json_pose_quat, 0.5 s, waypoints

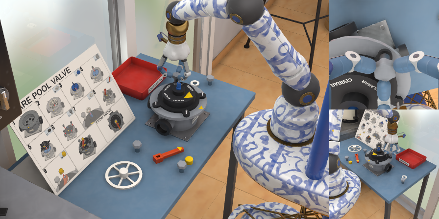R 492 -15 128, 0 0 -100, -79 -62 0, 25, tips 0 -20 133, 18 11 133, -18 10 133. Base. Camera -188 1262 1195, 38 -66 -64, -87 -49 0
{"arm": {"position": [0.492, -0.015, 0.128], "rotation": [0.001, -0.899, 0.438, -0.001], "gripper": 0.025, "thumb": [0.000, -0.020, 0.133], "index": [0.018, 0.011, 0.133], "middle": [-0.018, 0.010, 0.133]}, "base": [0.000, 0.000, 0.000]}

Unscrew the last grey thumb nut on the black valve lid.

{"arm": {"position": [0.491, -0.015, 0.128], "rotation": [0.000, -0.993, -0.116, 0.000], "gripper": 0.008, "thumb": [0.000, -0.014, 0.128], "index": [0.008, 0.005, 0.126], "middle": [-0.009, 0.005, 0.126]}}
